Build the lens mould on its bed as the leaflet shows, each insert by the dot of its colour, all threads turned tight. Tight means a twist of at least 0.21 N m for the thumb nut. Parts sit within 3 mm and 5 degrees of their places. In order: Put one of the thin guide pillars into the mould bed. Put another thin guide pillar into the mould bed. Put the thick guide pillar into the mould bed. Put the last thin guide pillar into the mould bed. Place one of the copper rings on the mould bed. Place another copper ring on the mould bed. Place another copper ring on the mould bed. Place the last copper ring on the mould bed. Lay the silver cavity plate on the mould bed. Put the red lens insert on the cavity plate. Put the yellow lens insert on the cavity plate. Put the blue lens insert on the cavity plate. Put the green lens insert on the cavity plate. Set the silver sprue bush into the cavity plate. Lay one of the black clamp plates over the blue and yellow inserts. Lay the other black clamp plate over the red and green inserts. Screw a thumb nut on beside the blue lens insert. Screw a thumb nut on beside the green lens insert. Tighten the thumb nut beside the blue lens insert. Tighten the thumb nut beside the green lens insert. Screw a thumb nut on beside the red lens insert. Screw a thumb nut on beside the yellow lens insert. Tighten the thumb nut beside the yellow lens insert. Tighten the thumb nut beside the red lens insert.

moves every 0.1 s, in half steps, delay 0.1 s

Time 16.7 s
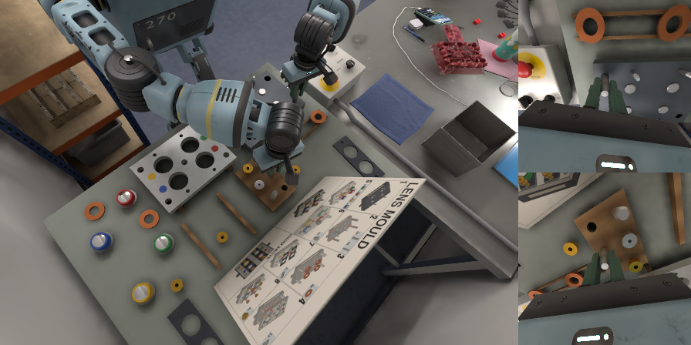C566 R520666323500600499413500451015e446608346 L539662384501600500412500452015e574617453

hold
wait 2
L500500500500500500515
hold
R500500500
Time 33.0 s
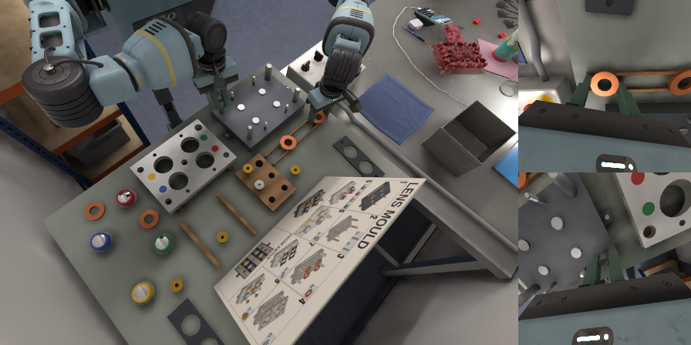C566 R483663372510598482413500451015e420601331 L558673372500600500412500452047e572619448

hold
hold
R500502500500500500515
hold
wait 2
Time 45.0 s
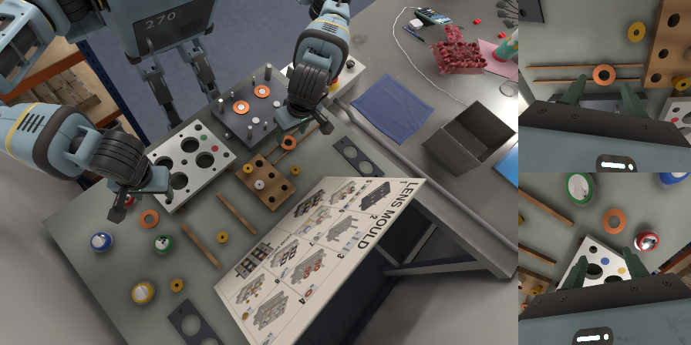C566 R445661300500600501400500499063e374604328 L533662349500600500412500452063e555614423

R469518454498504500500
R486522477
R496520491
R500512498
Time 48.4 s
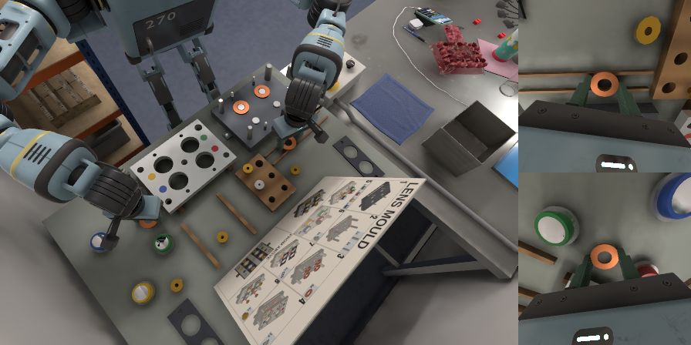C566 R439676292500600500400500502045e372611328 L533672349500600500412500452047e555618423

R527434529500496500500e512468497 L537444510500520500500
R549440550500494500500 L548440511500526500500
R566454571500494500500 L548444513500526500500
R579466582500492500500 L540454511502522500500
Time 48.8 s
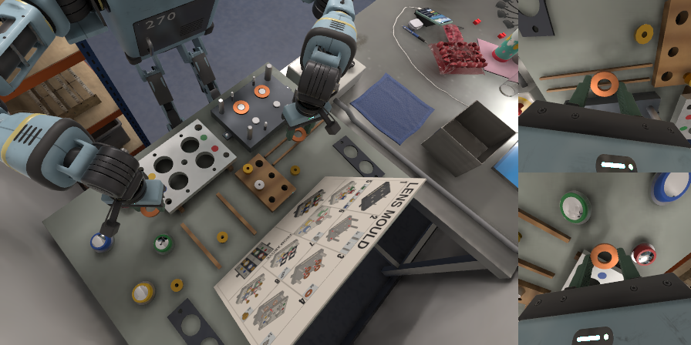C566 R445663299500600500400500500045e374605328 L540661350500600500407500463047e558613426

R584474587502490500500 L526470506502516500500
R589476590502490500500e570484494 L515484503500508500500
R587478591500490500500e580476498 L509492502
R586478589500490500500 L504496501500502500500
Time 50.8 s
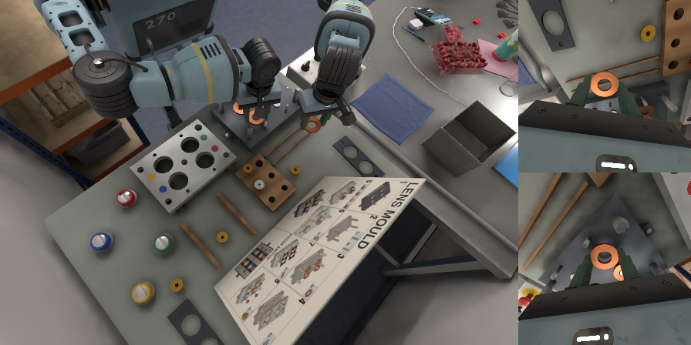C566 R508666365500600500403500476045e436604339 L547653352500600500403500476047e560609428

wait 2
R500506502502500500500
R500512502
R500514500
R500512500
R500510500
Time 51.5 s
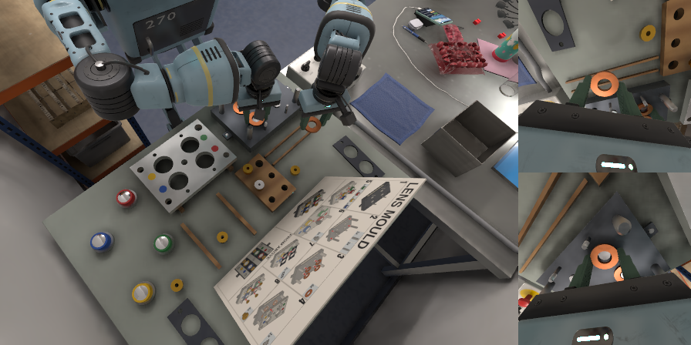C566 R508668365500600501403500476045e436606339 L547653352500600500403500476047e560609428

R500510500
hold
hold
R500502500500500500513
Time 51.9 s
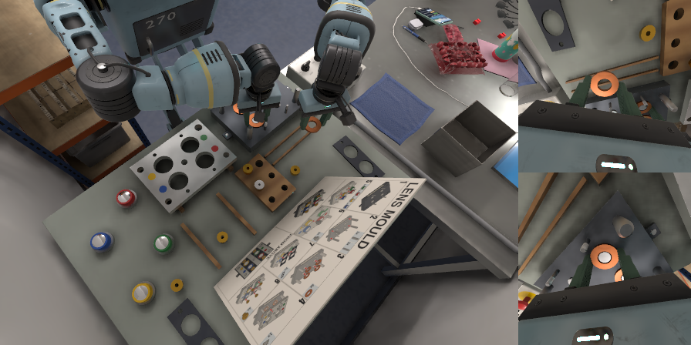C566 R508669365500600501403500476045e436607339 L547653352500600500403500476047e560609428

hold
hold
hold
R498500500
R498488500
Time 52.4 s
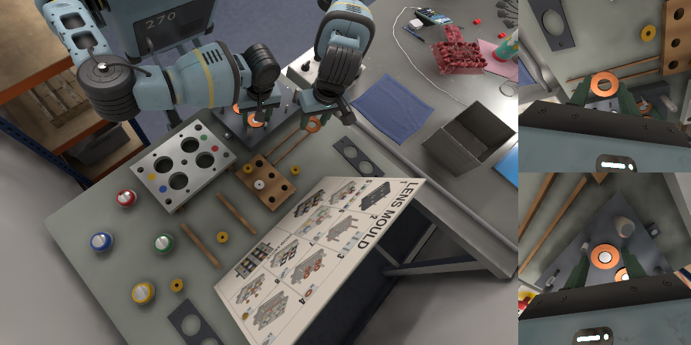C566 R508669366500600501403500476057e436607339 L547653352500600500403500476047e560609428

R495472497500500500526 L499500502
R486452491500502500500 L491500512
R473438482 L479500525
R451438464500502500500 L462500548e524498533
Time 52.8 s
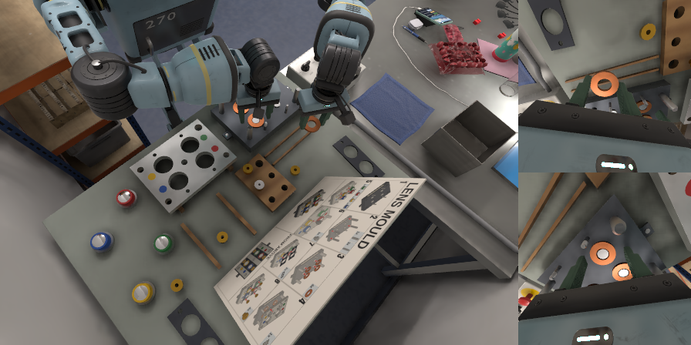C566 R507664365500600501403500476074e434604338 L546653353500600500403500476047e561609429

R428446449500504500500 L445502570e530500542
R414460438500504500500 L434504585e532506548
R409478435500504500500 L432508588e527510543
R406496430500506500500 L443516573e517512531
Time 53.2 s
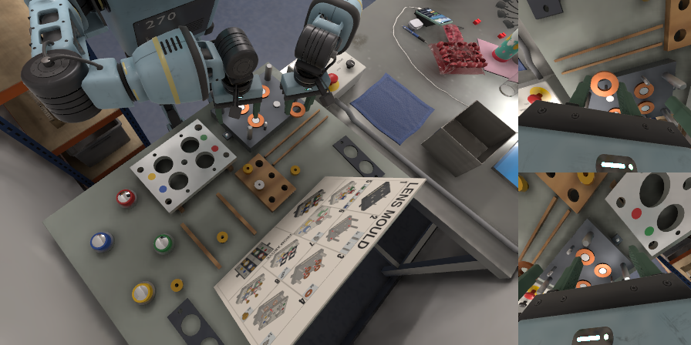C566 R493652354500600501402500479084e419598331 L535654367501600500403501476047e567610437

R406510430500506500500 L457530553e511518520
R408516431500506500500 L474540531
R413516436e406506495 L489542513
R428516447500504502500 L497530505
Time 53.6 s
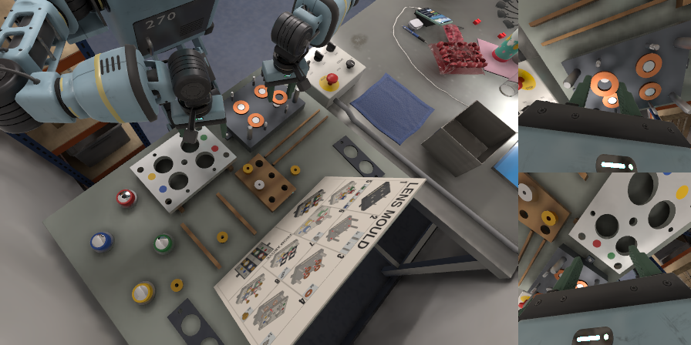C566 R472653339501600500401501483084e396600327 L525660379500600500403500476047e569613442

R443514460 L500516502
R466518477498502500500
R485524489
R497520497
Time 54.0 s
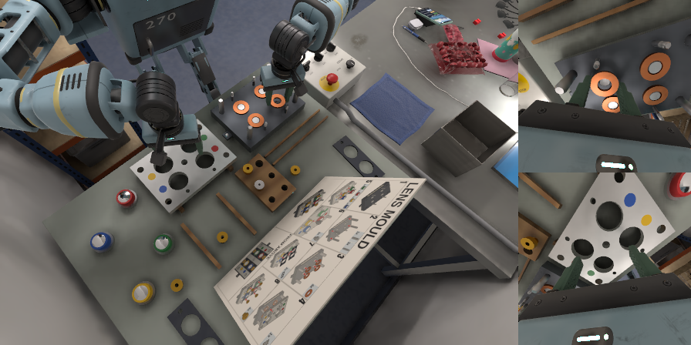C566 R460657330501600500401501485084e382601327 L525664380500600500403500476047e570616443

R500512498
hold
hold
hold
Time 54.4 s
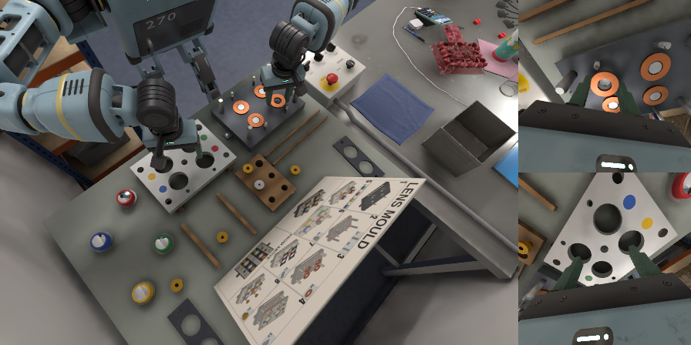C566 R459660329501600500401501485084e382603327 L525664380500600500403500476047e570616443

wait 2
R500508500 L500508500
R500520502500500502500 L498516500
R500534502 L498518500
R502542500 L500516500
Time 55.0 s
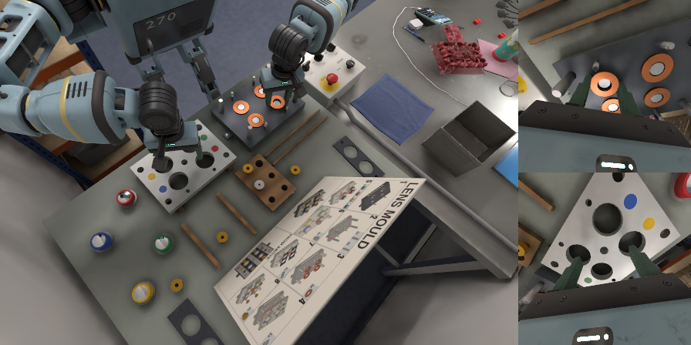C566 R459662330500600500401500485084e382604326 L525666380500600500403500476046e570617443

R500538500
R500528500
R500516500
hold
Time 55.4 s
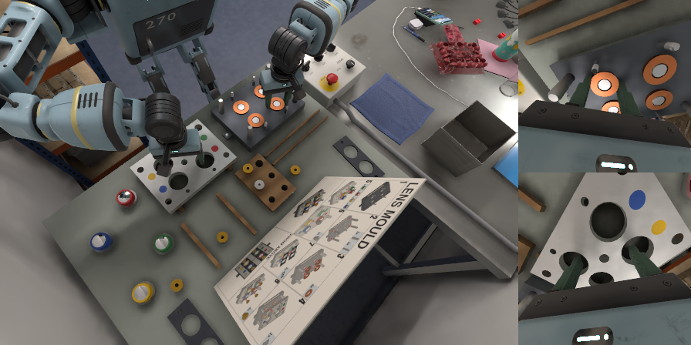C566 R459670329500600500401500485084e383607326 L525668380500600500403500476046e569618443

hold
R500500502500500500466
hold
R500500500
hold
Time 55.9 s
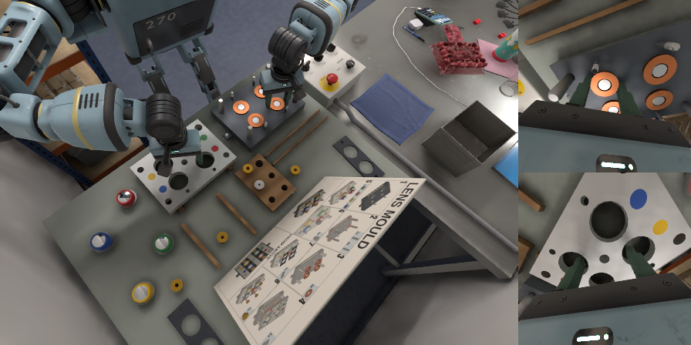C566 R460670330500600500401500485067e383608326 L525668380500600500403500476046e569618443

hold
hold
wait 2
L500502500500500500512
hold
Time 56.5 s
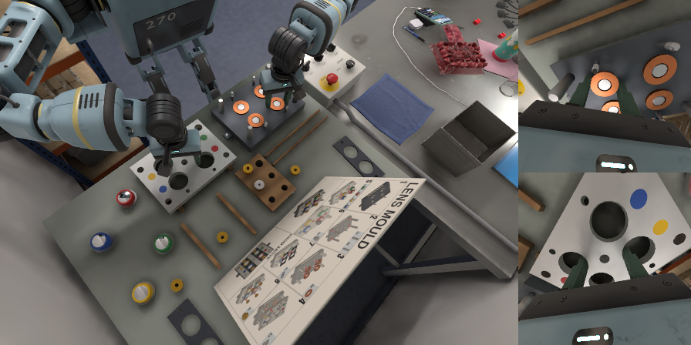C566 R460670330500600500401500485060e383608326 L525668380500600500403500476047e569618443

hold
hold
R500492500 L500494500
R500482502 L500482498
R508462506 L503460495498502499500
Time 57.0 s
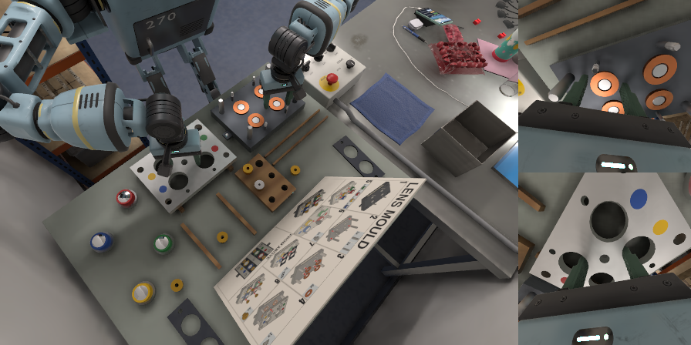C566 R460670330500600500401500485060e383608326 L525668380500600500403500476058e570618443

R521436518 L508440490495504497500
R536422533e535458500 L517434477491510498500e502462501
R551410550e554454502 L530444460483516498500
R566416563e569454504 L543462439475524498500
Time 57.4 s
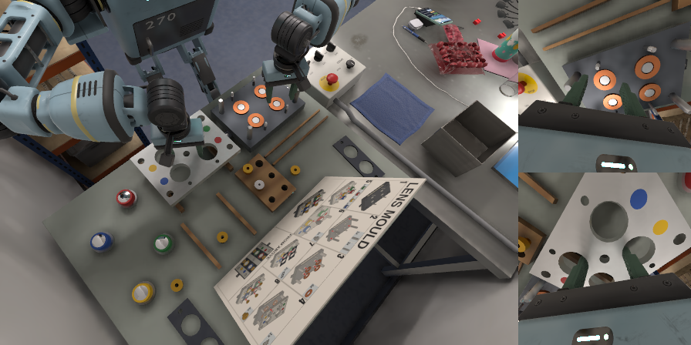C566 R463660333500600500401500485060e387603326 L527657377501600496402501480058e570612442

R579434574e586460509 L557484419467534498500
R585460581e598474514 L560498414463536498500
R587478584e603484521 L555504419466534502500
R587488584e601486528 L542506435472528502500
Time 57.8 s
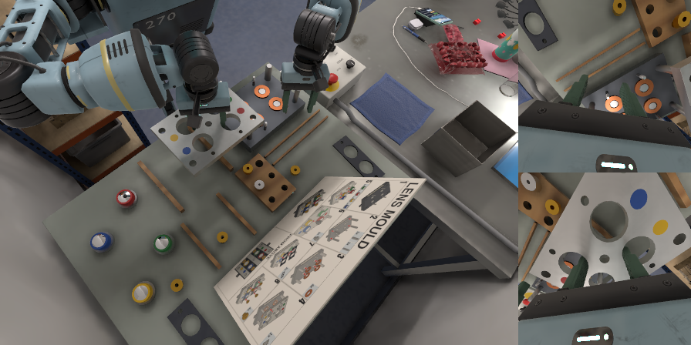C566 R479648349499600500401499485060e405595328 L538652361499597474400500502058e571611444

R587490584e603490536 L530506454478518503500
R583492581e596492541 L518502471486512501500
R577494576e591494547 L509502486492506500500
R564494563e574498542 L501502494496502501500
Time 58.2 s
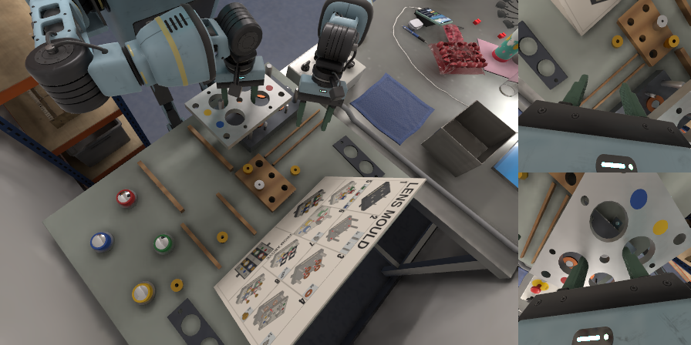C566 R498647367499600500401499485060e428594336 L545652350493591459402500518058e571615445

R550492548e554494537
R534498531e535498525
R516510515e517504510 L499500502
R505512505e505506503
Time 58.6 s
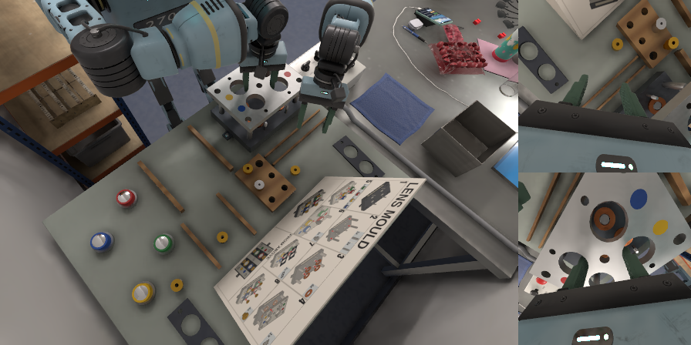C566 R510648378500600500401500485060e441594344 L546653349492590458402500519058e571616445

R500506500e500502500
R500498500e500500500
R500494500
hold
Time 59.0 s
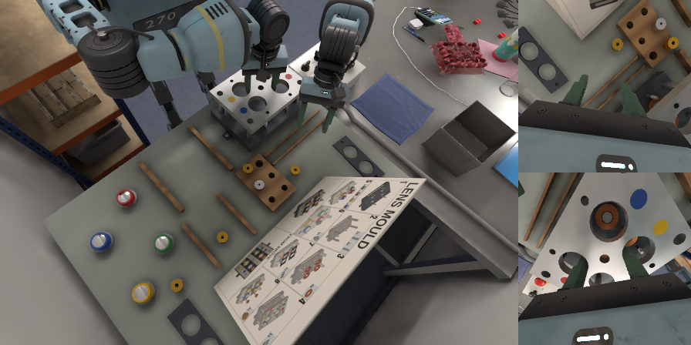C566 R511651379500600500401500485060e442595345 L546652349492590458402500519058e571615446

hold
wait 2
R498498499
R498506499
R498508499
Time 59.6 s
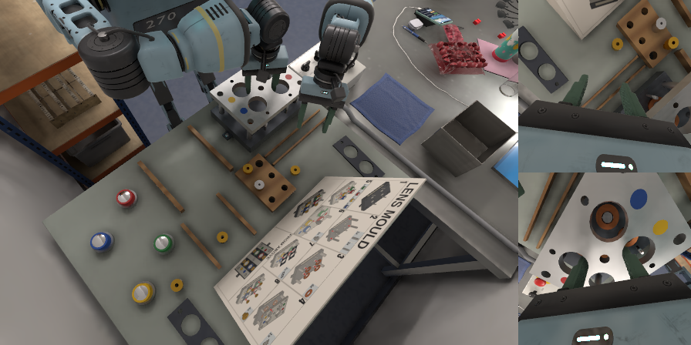C566 R511652379500600500401500485060e442596344 L546653349492590458402500519058e571615446

R498508500
R498518500
R499528502
R500534500
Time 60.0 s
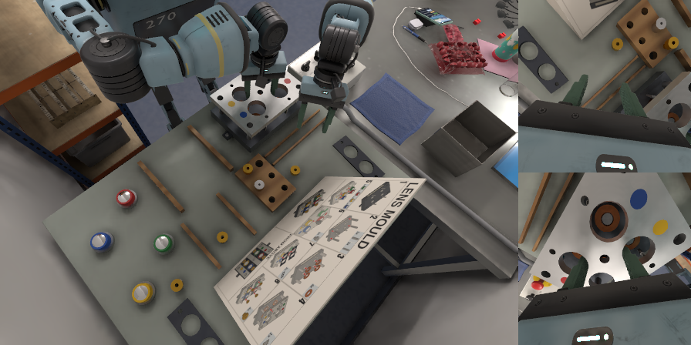C566 R511656379500600500401500485060e442598344 L546653349492590458402500519058e571615446

R500536500
R498534500
R498526500500500500500
R498510500
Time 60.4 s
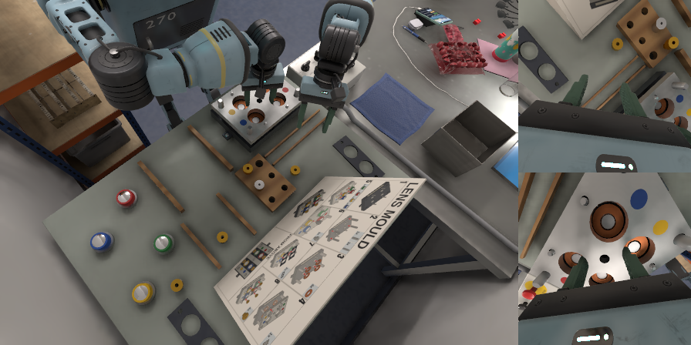C566 R511666379500600500401500485060e442603344 L546653349492590458402500519058e571615446

R498498500
hold
hold
R500492500
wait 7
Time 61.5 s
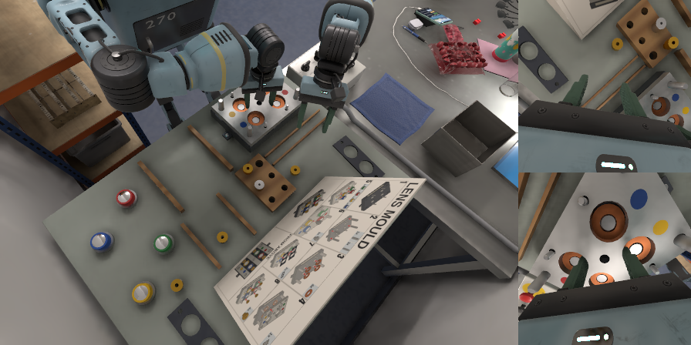C566 R511667379500600500401500485060e442604344 L546653349492590458402500519058e571615446

R500500500500500500513
hold
hold
hold
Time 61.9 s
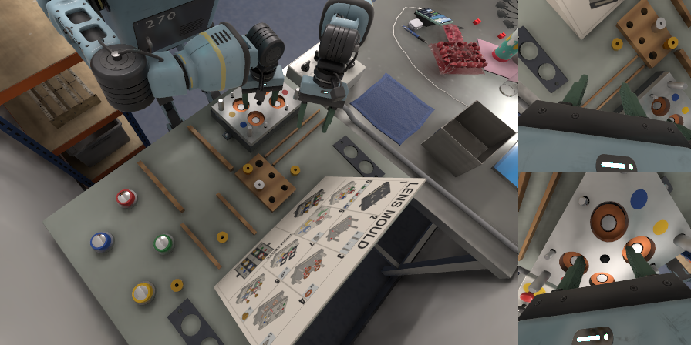C566 R511667379500600500401500485073e442604344 L546653349492590458402500519058e571615446

R498498500
R498488500
R499474494500498500484
R497458478498496499500
R496446456496496499500
